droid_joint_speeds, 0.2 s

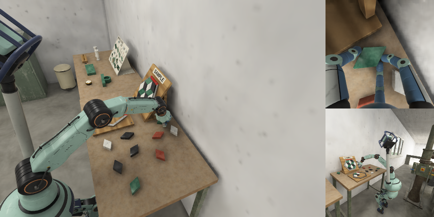R joints -13 41 61 13 44 64, 689 206 20, 35 27 -89, 52 -85 -6, 38, tips 0 -55 146, 11 6 147, -11 7 147. Torso joints 151. Base. Camera 278 -595 871, 33 70 -63, 91 -41 3

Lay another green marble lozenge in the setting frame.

[0.00, 0.00, 0.00, 0.00, 0.00, 0.00, 0.86, 0.000, 0.010, 0.000, -0.009, -0.005, -0.003, 0.012, -0.012, -0.002, 0.000, 0.000, 0.000, 0.00]
